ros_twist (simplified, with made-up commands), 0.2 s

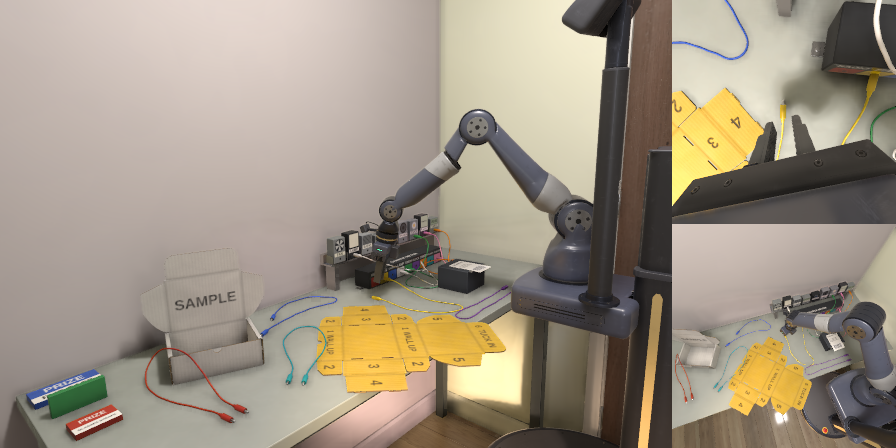R 537 274 76, 18 8 -98, 37 -93 -1, 25. Base. Camera -391 1384 549, 69 -69 -20, -71 -70 -4

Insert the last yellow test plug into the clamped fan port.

twist: {linear: {x: 0.004, y: 0.004, z: -0.019}, angular: {x: -0.01, y: 0.00, z: -0.13}}
gripper: {position: 0.025}
cmd_vel: {linear: {x: 0.000, y: 0.000}, angular: {z: 0.00}}
